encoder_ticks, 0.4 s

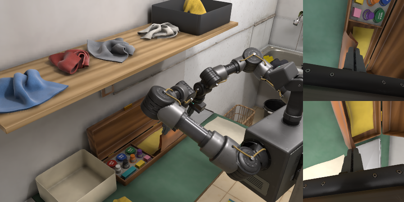R joints 118 -2 -110 89 -67 8 81, 578 16 179, 34 6 -94, 92 18 35, 2. L joints 123 29 -115 117 -72 2 -84, 539 222 178, 34 6 -94, 92 18 34, 3. Torso joints 665. Base. Camera -331 991 1060, 67 -53 -52, -62 -79 0
3390,2029,799,3062,1291,2141,2970,2,3448,2375,742,3380,1228,2071,1094,3,665,0,0,2048

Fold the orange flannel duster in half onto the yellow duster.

3369,1988,759,2943,1334,2114,2905,0,3424,2376,716,3289,1251,2010,1005,3,666,0,0,2048
